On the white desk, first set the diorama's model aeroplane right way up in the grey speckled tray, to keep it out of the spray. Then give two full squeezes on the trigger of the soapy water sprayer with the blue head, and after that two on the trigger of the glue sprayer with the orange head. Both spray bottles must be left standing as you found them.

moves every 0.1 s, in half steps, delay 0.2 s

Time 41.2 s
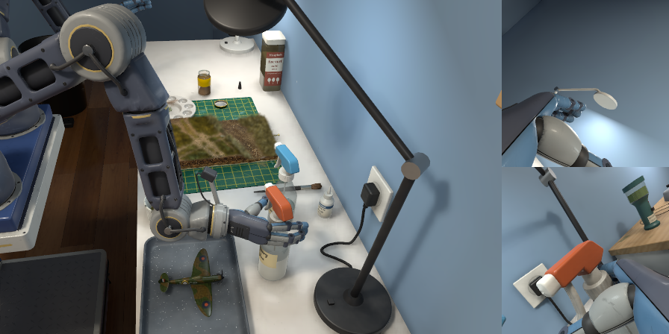C538 R521642397578512561561500421080t513489603i517590604m503590605r490590602e446563404 L422606565596483476484538409081t513510603i518411604m503411605r489410602e339554543

R489496491
R487496488
R487496488i500501500
R479496484
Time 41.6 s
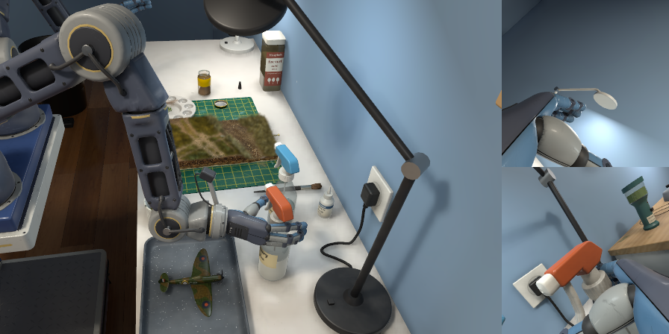C538 R520642396578512561561500421080t513490603i518589604m503590605r490590602e446563404 L422606565596483476484538409081t513510603i518411604m503411605r489410602e339554543

R471494478
R464490473500502500500
R460488468500508500500
R452480465500514497500e488480495
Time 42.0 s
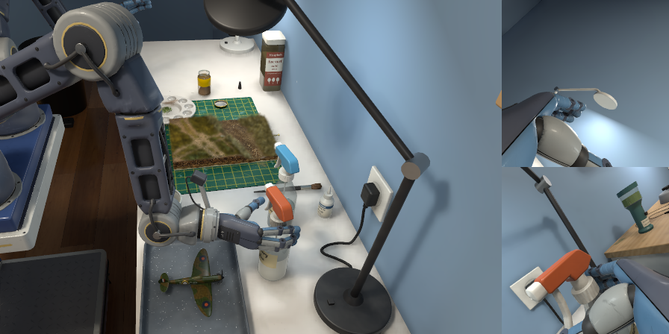C538 R515641392579512561561500421080t513490603i518590604m503590605r490590602e444561401 L422606565596483476484538409081t513510603i518411604m503411605r489410602e339554543

R441474455500516497500e482474494
R432470448500514500500e476468484
R427468442500510500500e472466474
R440474454500506500500
